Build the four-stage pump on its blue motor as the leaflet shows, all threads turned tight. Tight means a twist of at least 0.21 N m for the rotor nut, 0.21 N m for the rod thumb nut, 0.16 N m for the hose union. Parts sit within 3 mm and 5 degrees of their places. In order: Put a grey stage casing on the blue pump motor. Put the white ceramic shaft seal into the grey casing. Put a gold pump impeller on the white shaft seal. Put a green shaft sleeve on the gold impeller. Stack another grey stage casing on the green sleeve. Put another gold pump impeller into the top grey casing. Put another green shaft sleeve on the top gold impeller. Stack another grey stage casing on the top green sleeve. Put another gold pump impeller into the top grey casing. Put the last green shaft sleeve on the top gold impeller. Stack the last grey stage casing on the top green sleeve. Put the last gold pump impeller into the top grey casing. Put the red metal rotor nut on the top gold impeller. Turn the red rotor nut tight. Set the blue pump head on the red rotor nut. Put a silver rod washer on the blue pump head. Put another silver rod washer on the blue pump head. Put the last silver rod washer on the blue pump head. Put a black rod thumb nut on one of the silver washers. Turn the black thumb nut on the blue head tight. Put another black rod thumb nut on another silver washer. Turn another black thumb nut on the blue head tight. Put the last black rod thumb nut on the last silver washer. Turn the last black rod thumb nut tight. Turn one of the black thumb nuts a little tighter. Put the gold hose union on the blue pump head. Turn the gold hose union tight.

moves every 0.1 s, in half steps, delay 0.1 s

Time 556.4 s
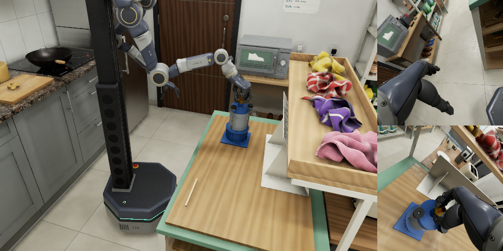C532 R566653555500600500592500461021t514528625i524564626m506565625r490543556l478542551e467625565 L471715685500600500403500474096t515512623i521394624m504394625r487393622l472396602e391611665

Rt503520494
Rt503523493i498490497m499490496
Rt503525491i499489496m500489495
Rt504528490i498488496m500488495
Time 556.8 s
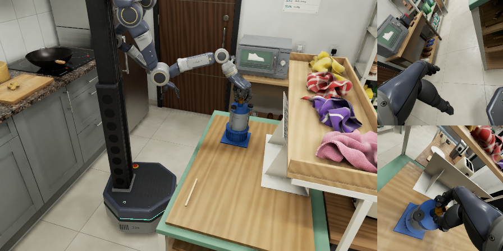C532 R566653555500600500591500459021t515528625i524564625m506565625r489543556l478542551e467625565 L471715685500600500403500474096t515512623i521394624m504394625r487393622l472396602e391611665

Rt503521494i499491497m500491497
Rt501507498i499497499m500497499
Rt500499500i500501500m500501500
R500498497t500498500i499502500m499502500
Rt500506499i499498499m500498499r501497510l501497508
Rt500514497i499494499m500495499r501498508l501498506
R497498497500504500500t501517496i500493498m501494498r500500502l500500502
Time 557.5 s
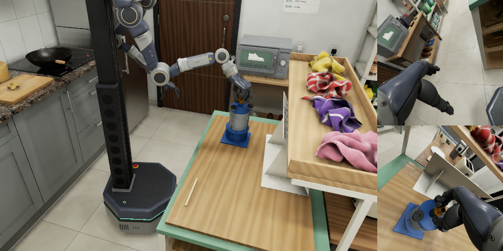C532 R566653555500600500591500459023t516526625i523564625m506564625r490540563l479539557e468625565 L471715685500600500403500474096t515512623i521394624m504394625r487393622l472396602e391611665

R497498497500526500500t501518495i499492498m500494498r500500497l501500498
R498500499500550500500t501520494i499491497m500492497r500500497l501500498
R498498499500562500500t501521494i498491497r500500497l500501498
R498498499500564500500t502522493i498491497m500491496l500500498
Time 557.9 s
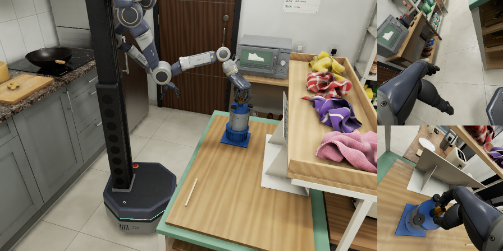C532 R566653555500600500578500438021t515528625i524563625m506564625r490541560l479540555e469624567 L471715685500600500403500474096t515512623i521394624m504394625r487393622l472396602e391611665

R498498499498564499500t503520494m499492497r500501497l500500498
R497498497498562499500l500501498
R497498497500562500500
R497498497500558500500t503522494m500491497r499501499
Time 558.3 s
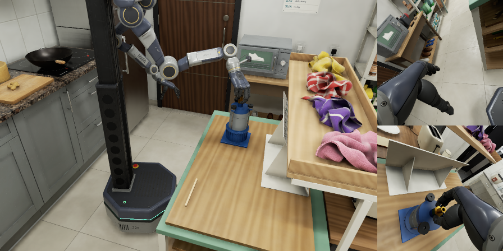C532 R566653555500600500535500406021t515528625i523563625m506564625r490542557l478541552e480618573 L471715685500600500403500474096t515512623i521394624m504394625r487393622l472396602e391611665

R497498497500538500500t503520494m500492497r499501499l500501499
Rt503522493
Rt503524492i499489497m500490496r500501499
Rt503527491i499488497m500489496
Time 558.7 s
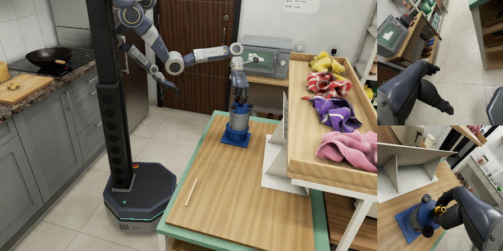C532 R566653555500600500519500402021t515528625i524563625m506564625r490543556l478542551e483614574 L471715685500600500403500474096t515512623i521394624m504394625r487393622l472396602e391611665

Rt503528490i498487496m500488495
hold
Rt502521493i498491497m499491496
Rt501507498i500497499m500497499
R498498499500496500500t500499500i501501500m500501500
R498498499500482500500t500498500i500502500m500502500
R498498499500464500500t500498500i500503500m500504500
